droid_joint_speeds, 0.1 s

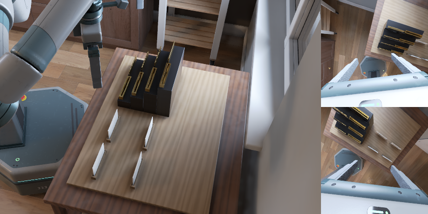R joints 46 89 -16 132 -69 113 -133, 339 -468 344, 0 0 -100, 0 -100 0, 128. L joints 111 4 -94 95 -70 86 -91, 513 -99 333, 0 0 -100, 0 -100 0, 128. Torso joints 658. Camera 342 -1225 1047, 16 63 -76, 98 -19 5

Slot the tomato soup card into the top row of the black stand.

[0.01, -0.04, 0.00, -0.02, -0.01, 0.03, 0.01, 0.31, 0.00, 0.00, 0.00, -0.03, 0.01, 0.02, -0.02, 0.00, 0.000]
